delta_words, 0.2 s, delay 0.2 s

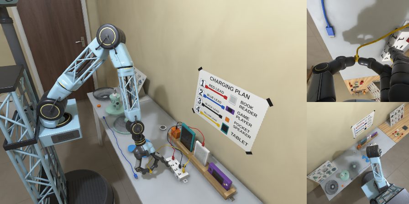R 5 865 687, 32 91 -26, 86 -16 48, 6, tips 0 -19 158, 30 95 176, 0 10 161, -30 95 176. Base. Camera 940, 1 52 86, 100 -2 0

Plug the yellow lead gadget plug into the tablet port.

R right 3 up 15 away 3 tipaway 5 cw 2 tipleft 2 close 6t500506496i500499501m500492496r500499501 B500500500
